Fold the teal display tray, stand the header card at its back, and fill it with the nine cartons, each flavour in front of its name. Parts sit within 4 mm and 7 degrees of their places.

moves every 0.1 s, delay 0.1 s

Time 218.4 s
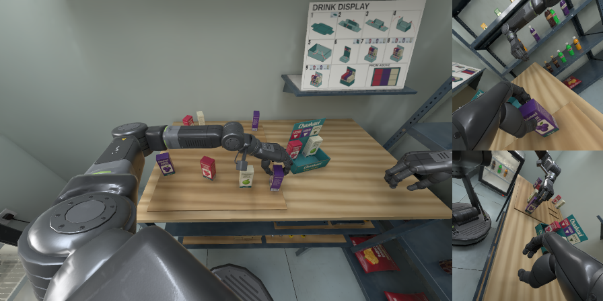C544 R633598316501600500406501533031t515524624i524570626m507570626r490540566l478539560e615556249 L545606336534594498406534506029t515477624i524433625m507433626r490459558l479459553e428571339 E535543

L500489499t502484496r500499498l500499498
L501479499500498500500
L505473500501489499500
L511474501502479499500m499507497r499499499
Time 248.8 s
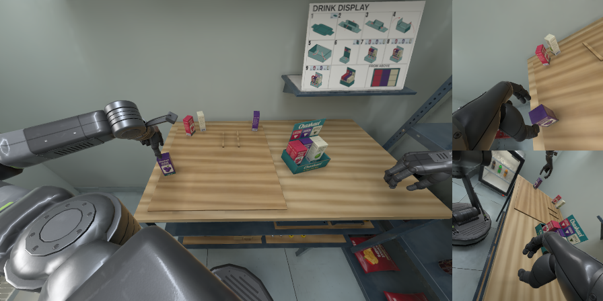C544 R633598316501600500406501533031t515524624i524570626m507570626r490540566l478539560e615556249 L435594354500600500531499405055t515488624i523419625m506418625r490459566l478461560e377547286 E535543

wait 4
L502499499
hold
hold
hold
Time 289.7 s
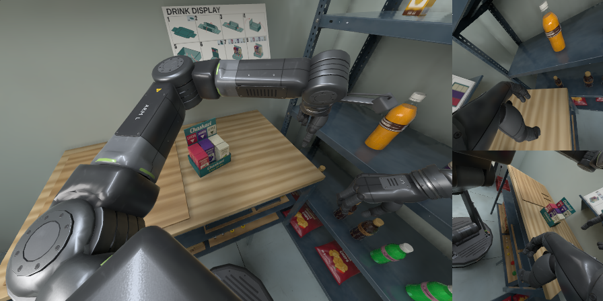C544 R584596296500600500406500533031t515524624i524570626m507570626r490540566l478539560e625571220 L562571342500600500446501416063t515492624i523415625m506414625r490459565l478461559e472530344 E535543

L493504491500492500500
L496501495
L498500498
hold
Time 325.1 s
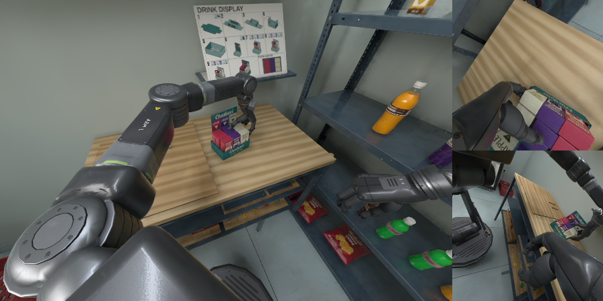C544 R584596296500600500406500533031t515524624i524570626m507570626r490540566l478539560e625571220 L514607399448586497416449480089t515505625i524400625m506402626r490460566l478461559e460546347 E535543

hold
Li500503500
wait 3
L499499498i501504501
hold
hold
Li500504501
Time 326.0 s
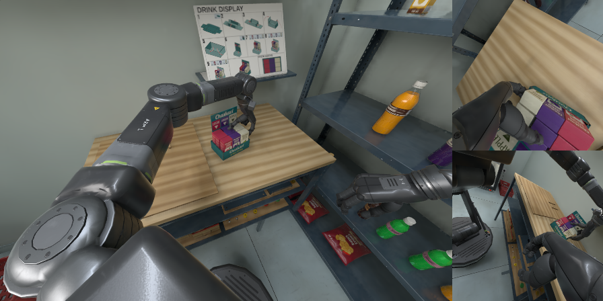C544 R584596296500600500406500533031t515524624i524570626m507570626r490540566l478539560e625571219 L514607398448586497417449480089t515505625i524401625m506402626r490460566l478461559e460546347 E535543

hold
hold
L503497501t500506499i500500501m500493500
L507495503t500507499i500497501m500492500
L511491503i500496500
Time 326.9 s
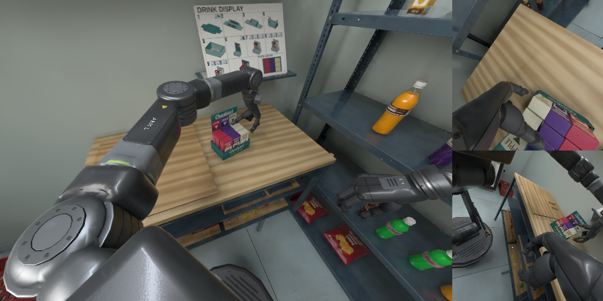C544 R584596296500600500406500533031t515524624i524570626m507570626r490540566l478539560e625571220 L519601399448586496417449480096t515512623i524399626m507394626r490460566l478461559e466545346 E535543

L517472489500498498500
L521473482500496495500e501485498
L524473475500494492500
L524474472500493491500
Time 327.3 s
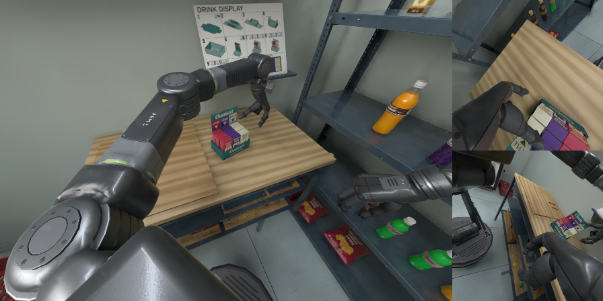C544 R584596295500600500406500533031t515524624i524570626m507570626r490540566l478539560e625570220 L527590394453588495415453477096t515512623i524399626m507394626r490460566l478461559e469539345 E535543

L523476473500493492500
L519480477500494493500
L515484482500495494500
L510488487500496496500
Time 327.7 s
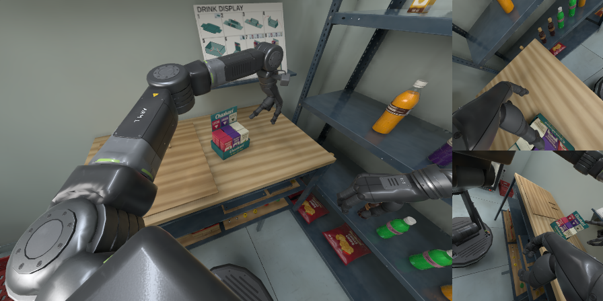C544 R584596296500600500406500533031t515524624i524570626m507570626r490540566l478539560e625570220 L537581384463593491413463469096t515512623i524399626m507394626r490460566l478461559e466535345 E535543

L507493491500498497500
L503496495
hold
hold
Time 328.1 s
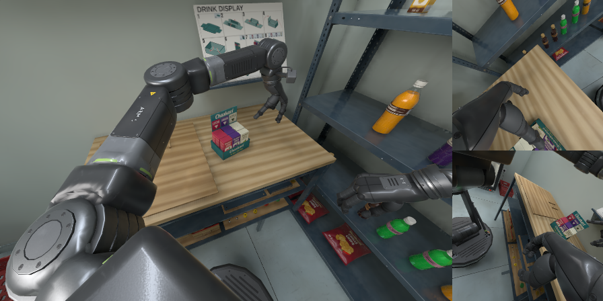C544 R584596296500600500406500533031t515524624i524570626m507570626r490540566l478539560e625570220 L540579381467594491412466466096t515512623i524399626m507394626r490460566l478461559e465533345 E535543

hold
L491500499503498497500
L482502499508496493500e463498502
L472504500513494489500
L465505499516494487500
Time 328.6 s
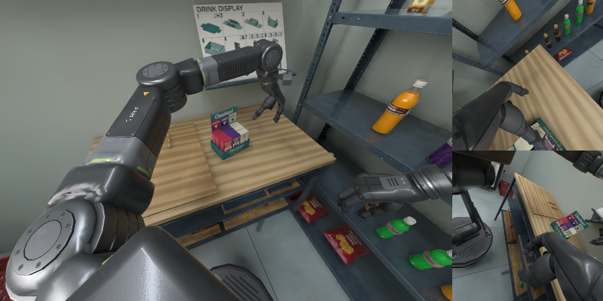C544 R584596296500600500406500533031t515524624i524570626m507570626r490540566l478539560e625570220 L537579381471596494412471463096t515512623i524399626m507394626r490460566l478461559e457533346 E535543

L462507499517493486500
L463507499517493485500
L464507498517493485500
L465507497516493486500
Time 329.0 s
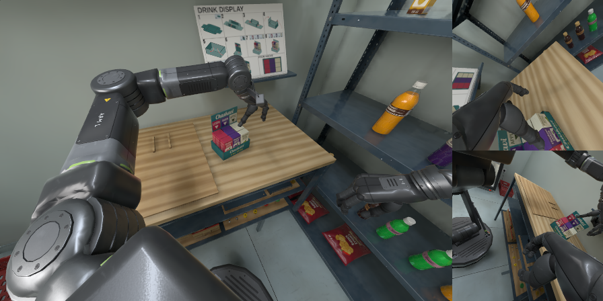C544 R584596296500600500406500533031t515524624i524570626m507570626r490540566l478539560e626571220 L523582382490598516413500450096t515512623i524399626m507394626r490460566l478461559e431537343 E535543

L465507498517493486500
L464508499517493486500
L464507499517493486500
L466507499517493486500
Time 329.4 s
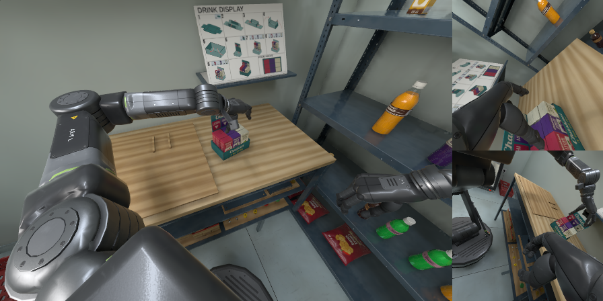C544 R584596296500600500406500533031t515524624i524570626m507570626r490540566l478539560e626571220 L511585383505593537421526445096t515512623i524399626m507394626r490460566l478461559e409546333 E535543

L472508499516494487500
L478509500513495489500
L484511501509496493500
L489514503506498496500
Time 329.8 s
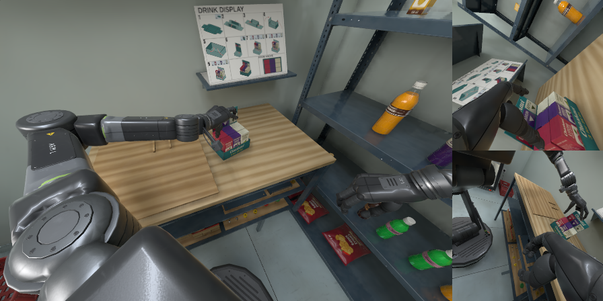C544 R584596296501600500406500533031t515524624i524570626m507570626r490540566l478539560e626571220 L498589384519578559435555448096t515512623i524399626m507394626r490460566l478461559e397551322 E535543

L493517505
L495520507
L497521508
L499520507
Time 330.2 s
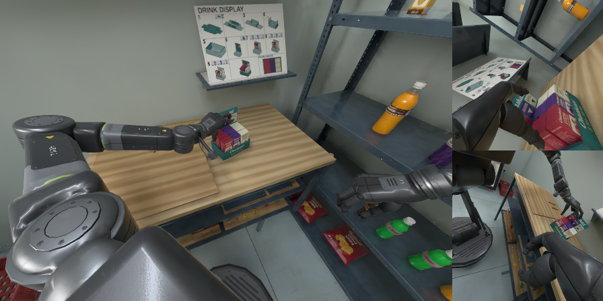C544 R584596296501600500406501533031t515524624i524570626m507570626r490540566l478539560e626571220 L494596386520574564438560450096t515512623i524399626m507394626r490460566l478461559e396553321 E535543

L501517505
L502514504
L504510504
L504507503
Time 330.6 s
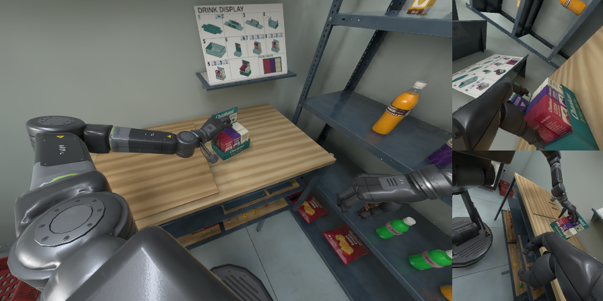C544 R584596296501600500406501533031t515524624i524570626m507570626r490540566l478539560e626571220 L494604389520574564438560450096t515512623i524399626m507394626r490460566l478461559e398554323 E535543

L503503501
hold
hold
hold
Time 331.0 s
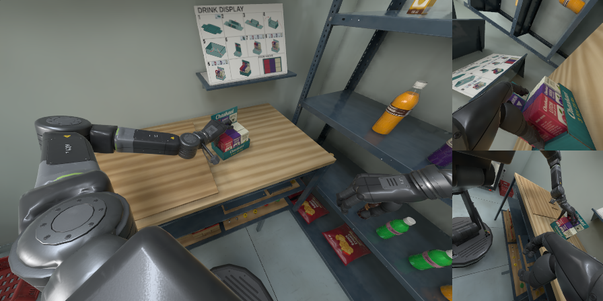C544 R584596296501600500406501533031t515524624i524570626m507570626r490540566l478539560e626571220 L495606390520574564438560450096t515512623i524399626m507394626r490460566l478461559e400555325 E535543

hold
hold
L501498500
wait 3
L501499499
L502499500
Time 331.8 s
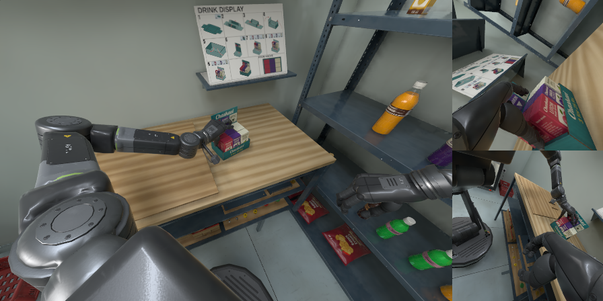C544 R584596296501600500406501533031t515524624i524570626m507570626r490540566l478539560e626571220 L495606390520574564438560450096t515512623i524398626m507394626r490460566l478461559e400555325 E535543

L502499500
L502499500
hold
hold
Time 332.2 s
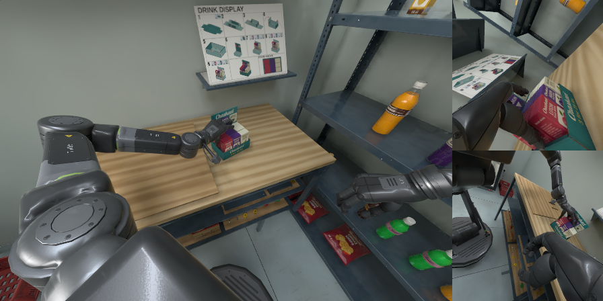C544 R584596296501600500406501533031t515524624i524570626m507570626r490540566l478539560e626571220 L496606390520574564438560450096t515512623i524398626m507394626r490460566l478461559e400555325 E535543

hold
L501498500
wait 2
L501499499
hold
Lt500499500
hold
L501498499
Lt500499500
L501497500t500501499
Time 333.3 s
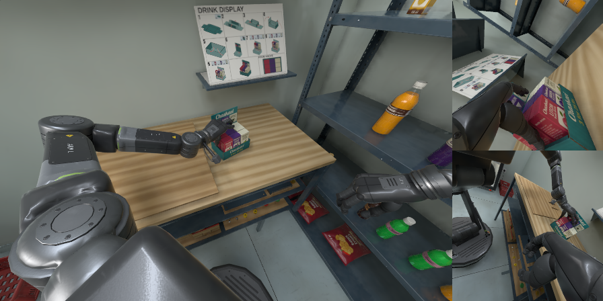C544 R584596296501600500406501533031t515524624i524570626m507570626r490540566l478539560e626571220 L496606390520575564438560450096t515513622i524398626m507394626r490460566l478461559e401556326 E535543

Lt500503499i500496499
hold
hold
Lt500499501
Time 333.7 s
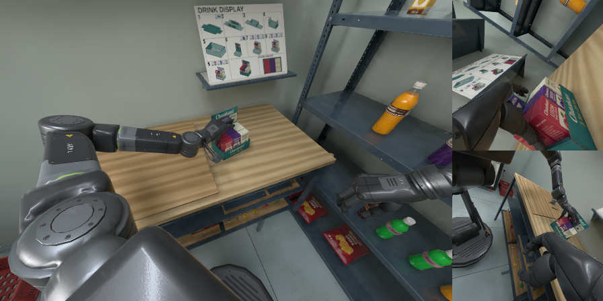C544 R584596296501600500406501533031t515524624i524570626m507570626r490540566l478539560e626571220 L496605391520574564438560450096t515516621i524395625m507394626r490460566l478461559e401555326 E535543

Lt500497502
L501498499
hold
Lt501498501
Lt501497501
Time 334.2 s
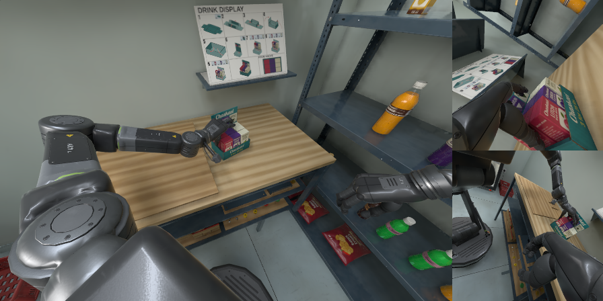C544 R584596296501600500406501533031t515524624i524570626m507570626r490540566l478539560e626571220 L496605391520574564438560450096t515514622i524394624m507394626r490460566l478461559e401555326 E535543

hold
Lt501496501
hold
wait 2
Lt500497501
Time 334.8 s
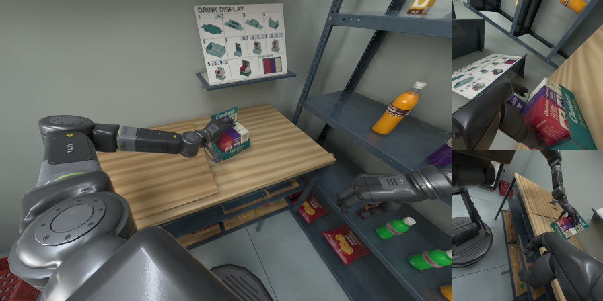C544 R584596296501600500406501533031t515524624i524570626m507570626r490540566l478539560e626571220 L496605391520574564438560450096t515513623i524394624m507394626r490460566l478461559e401555326 E535543

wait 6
Lt501497501
hold
hold
hold
Lt501497500
hold
Lt501496500
hold
Lt501496501
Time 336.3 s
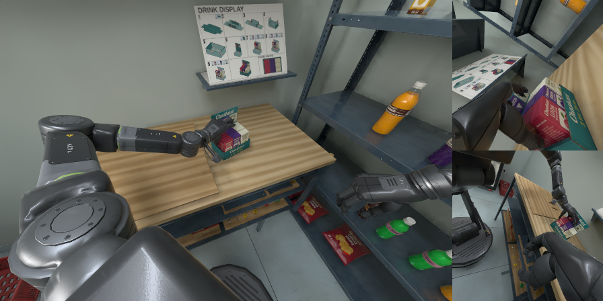C544 R584596296501600500406501533031t515524624i524570626m507570626r490540566l478539560e626571220 L496605391520574564438560450096t515511622i524394624m507394626r490460566l478461559e401555326 E535543

Lt500498501
hold
hold
hold
hold
Lt501497500
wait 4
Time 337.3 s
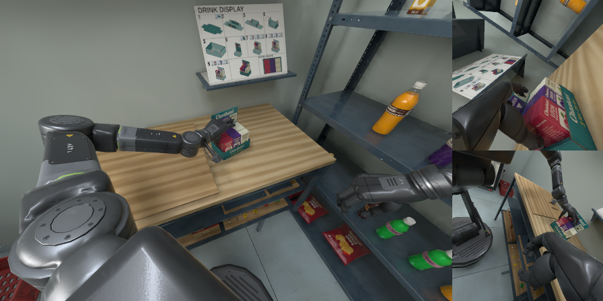C544 R584596296501600500406501533031t515524624i524570626m507570626r490540566l478539560e626571220 L496605391520574564438560450096t515510622i524394624m507394626r490460566l478461559e401555326 E535543

hold
hold
hold
hold
hold
hold
Lt501498501
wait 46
L497497496
L493494493
L492486491t501499500
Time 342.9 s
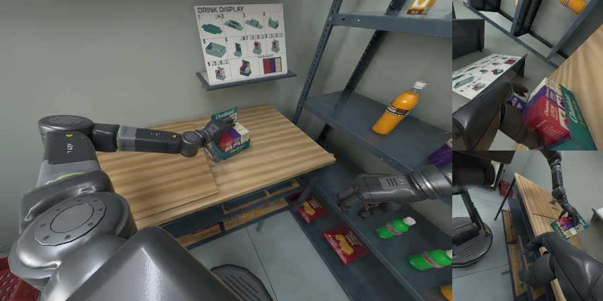C544 R584596296501600500406501533031t515524624i524570626m507570626r490540566l478539560e626571220 L496605390520575564437560450096t516510623i524394624m507394626r490460566l478461559e400555325 E535543

L494478490t499503500
L497470490t499504500
L501465490499500500500
L506461492495499500500
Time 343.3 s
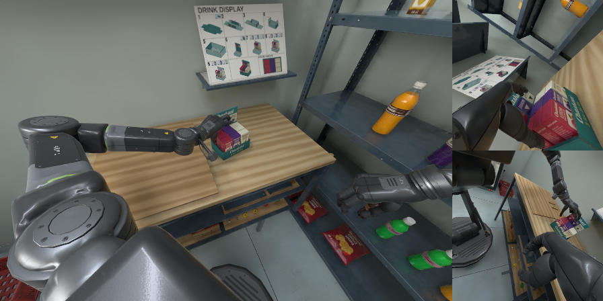C544 R584596296501600500406501533031t515524624i524570626m507570626r490540566l478539560e626571220 L493597387520574564438560450096t515512623i524394624m507394626r490460566l478461559e396553321 E535543

L510458493491499500500
L512459494489500500500
L512465494489500500500
L509475496492500500500
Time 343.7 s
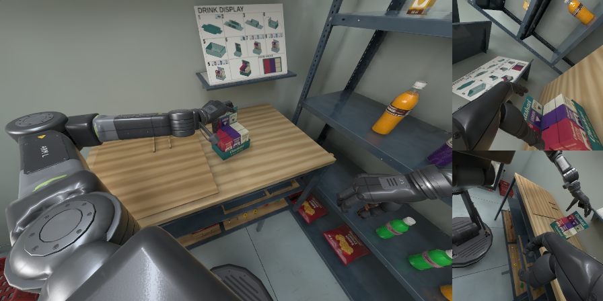C544 R584596296501600500406501533031t515524624i524570626m507570626r490540566l478539560e626571220 L496581384520581556438554443096t515512623i524394624m507394626r490460566l478461559e396550321 E535543

L507483497494500500500
L503492498
L501496499
hold
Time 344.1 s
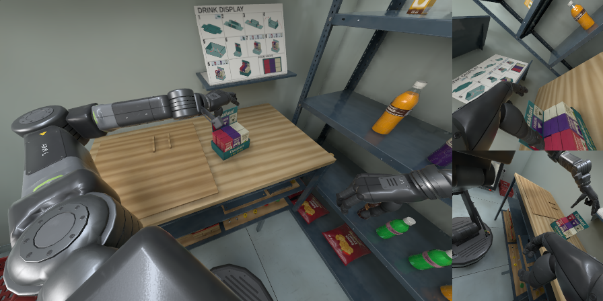C544 R584596296501600500406501533031t515524624i524570626m507570626r490540566l478539560e626571220 L499574382520585548438549438096t515512623i524394624m507394626r490460566l478461559e398549323 E535543

hold
hold
Rt500495500i500505499m499506499 L504498492
Rt500489500i500511499m499511499 L508497484
Rt500484500i500516500m500516500 L513496476
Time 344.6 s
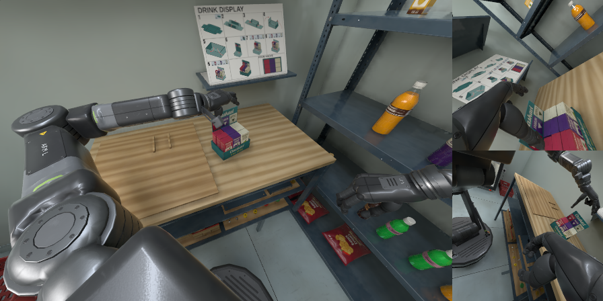C544 R584596296501600500406501533033t515523624i524571626m507571626r490540566l478539560e626571220 L500574382520585548438549438096t515512623i524394624m507394626r490460566l478461559e398549324 E535543

Rt500482500i500518500m500517500 L516496472
Rt500482500i500518500m500518500 L516496471
Rt500483500i500514501m500518500 L515496473
Rt500485498i500514499m500515500 L512496477
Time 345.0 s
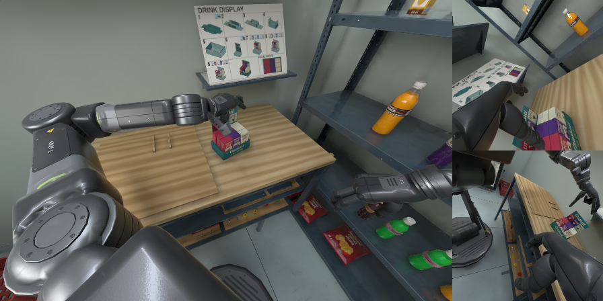C544 R584596296501600500406501533073t515503624i524591625m506591625r490540566l478539560e626571220 L505572371520585548438549439096t515512623i524394624m507394626r490460566l478461559e402549327 E535543

L510497481
Rt500495499 L507497487
L505498491
hold
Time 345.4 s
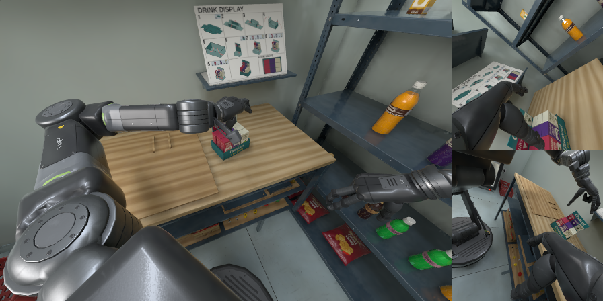C544 R584596296501600500406501533096t515489623i524603625m506605625r490540566l478539560e626571220 L509572364520585548438549439096t515512623i524394624m507394626r490460566l478461559e405549330 E535543

hold
L500499499
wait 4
R501499499
hold
hold
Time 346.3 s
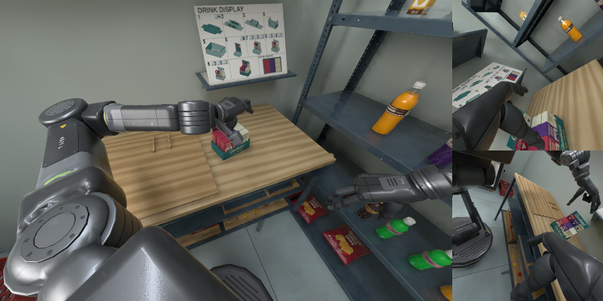C544 R585596296501600500406501533096t515488623i523603625m506606625r490540566l478539560e626571220 L510571363520585548438549439096t515512623i524394624m507394626r490460566l478461559e406548331 E535543

hold
hold
hold
hold
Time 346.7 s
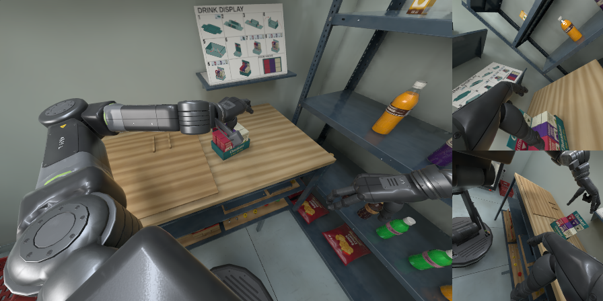C544 R585596296500600500406500533096t515488623i523603625m506606625r490540566l478539560e626571220 L510571363520585548438549439096t515512623i524394624m507394626r490460566l478461559e406548331 E535543

hold
hold
hold
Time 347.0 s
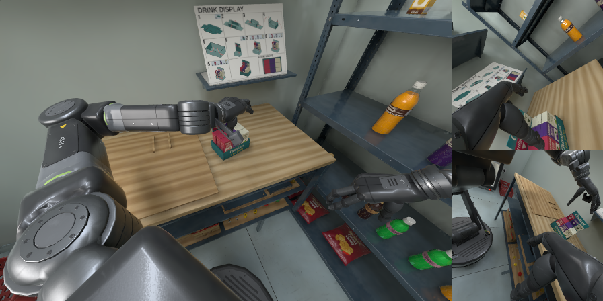C544 R585596296501600500406500533096t515488623i523603625m506606625r490540566l478539560e626571220 L510571363520585548438549438096t515512623i524394624m507394626r490460566l478461559e406548331 E535543

hold
hold
hold
hold
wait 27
done
